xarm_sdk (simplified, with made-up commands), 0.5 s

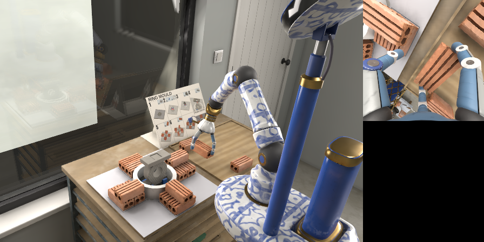R 525 -129 109, 1 35 -94, 0 -94 -35, 116, tips 0 -54 147, 65 33 149, -64 32 149. Base. Camera -384 961 984, 62 -64 -46, -69 -72 7
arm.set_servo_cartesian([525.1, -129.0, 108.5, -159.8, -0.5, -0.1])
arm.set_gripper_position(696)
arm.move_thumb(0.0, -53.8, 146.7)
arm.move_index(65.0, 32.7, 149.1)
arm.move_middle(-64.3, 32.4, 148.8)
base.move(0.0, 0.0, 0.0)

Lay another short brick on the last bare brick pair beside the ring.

arm.set_servo_cartesian([572.8, -41.3, 175.0, -160.3, -0.3, -0.2])
arm.set_gripper_position(606)
arm.move_index(46.3, 29.0, 152.2)
arm.move_middle(-45.4, 29.9, 151.8)
